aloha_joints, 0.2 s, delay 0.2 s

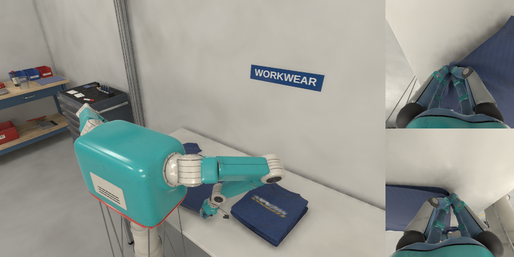R joints 66 58 -123 126 26 -28 -21, 235 -206 28, 1 39 -92, -70 66 27, 0, tips 0 -2 121, 8 0 128, 0 11 127, -6 0 127. L joints 56 77 -105 121 -126 47 100, 278 380 37, 1 1 -100, 87 50 1, 2, tips 0 8 124, 6 0 127, 0 -7 125, -9 0 124. Torso joints 559. Base. Camera -490 -671 1014, 71 51 -48, 56 -83 -4
[0.972, 1.350, -1.827, 2.105, -2.191, 0.828, 1.739, 0.01, 0.000, 0.008, 0.124, 0.006, 0.000, 0.127, 0.000, -0.007, 0.125, -0.009, 0.000, 0.124, 1.151, 1.012, -2.144, 2.192, 0.454, -0.486, -0.367, 0.00, 0.000, -0.002, 0.121, 0.008, 0.000, 0.128, 0.000, 0.011, 0.127, -0.006, 0.000, 0.127, 0.559, 0.000, 0.000, 0.000]

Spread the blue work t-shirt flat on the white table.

[0.919, 1.371, -1.828, 2.143, -2.270, 0.825, 1.783, 0.00, 0.000, -0.018, 0.105, -0.033, 0.000, 0.094, 0.000, 0.027, 0.095, 0.026, 0.000, 0.095, 1.107, 1.028, -2.128, 2.227, 0.406, -0.527, -0.355, 0.00, 0.000, 0.018, 0.106, -0.035, 0.000, 0.094, 0.000, -0.028, 0.093, 0.034, 0.000, 0.094, 0.559, 0.000, 0.000, 0.000]
